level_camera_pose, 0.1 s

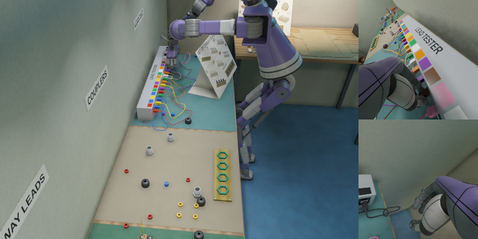R 50 786 2034, 0 100 2, -56 -2 83, 21, tips 15 29 124, 24 64 125, 6 64 125, -10 40 66. L -59 914 1762, 0 100 0, 10 0 99, 5, tips 19 -34 125, 21 -58 127, 4 -51 122, -10 -40 66. Base. Camera 966, 0 60 80, 100 1 0
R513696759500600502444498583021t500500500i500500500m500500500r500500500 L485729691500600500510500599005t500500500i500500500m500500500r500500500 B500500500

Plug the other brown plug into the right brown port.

R513696759500600502444498583020 L483728691500600500510500599000t503485495i499509497m500503498
